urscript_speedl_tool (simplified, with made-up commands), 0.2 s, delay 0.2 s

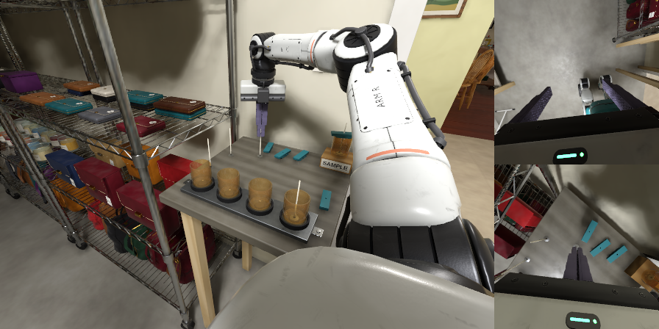R 46 291 690, 0 99 14, 100 0 0, 1. L -378 57 -100, 0 100 0, 49 0 87, 128. Base. Head -61 31. Camera 386, 0 52 86, 100 0 0

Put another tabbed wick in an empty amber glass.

right: speedl(in_tool([-0.140, -0.065, -0.133, 0.00, 0.00, 0.00]), a=5)
right: rq_move(254)
left: speedl(in_tool([0.000, 0.000, 0.000, 0.00, 0.00, 0.00]), a=5)
left: rq_move(0)
set_base([0.000, 0.000, 0.00])
set_head([0.00, 0.00])
